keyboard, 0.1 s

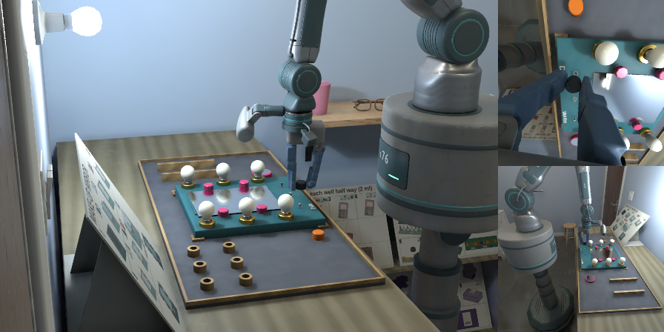R 114 571 1484, 0 100 1, -100 0 -2, 24. Base. Camera 663, 0 34 94, 100 -1 0

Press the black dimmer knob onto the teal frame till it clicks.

> f7 x9
